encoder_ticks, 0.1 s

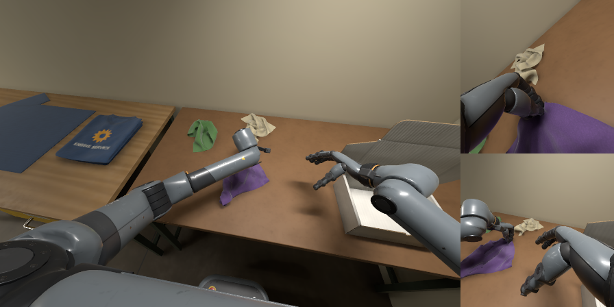R joints -12 69 -5 134 61 -39 48, 487 -219 166, 4 58 -82, 100 4 8, 89, tips 16 -6 124, 28 100 125, 6 100 125, -17 100 121. L joints 41 15 -51 73 12 -65 56, 658 4 18, -1 0 -100, -100 5 1, 0, tips 16 -40 125, 24 -50 125, 6 -50 125, -13 -48 121. Torso joints 713. Base. Head 9 49. Camera 126 11 625, 65 10 -75, 15 -99 0
1907,2829,1986,3573,2744,1601,2597,89,16,-6,124,28,100,125,6,100,125,-17,100,121,2518,2216,1465,2879,2181,1308,2682,0,16,-40,125,24,-50,125,6,-50,125,-13,-48,121,713,0,0,2048,2146,2603

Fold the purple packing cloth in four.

1910,2829,1984,3571,2745,1600,2598,89,17,-6,124,29,100,125,6,100,125,-17,100,122,2517,2215,1463,2872,2181,1313,2683,0,19,-62,115,23,-38,120,6,-42,121,-12,-48,121,712,0,0,2048,2147,2603
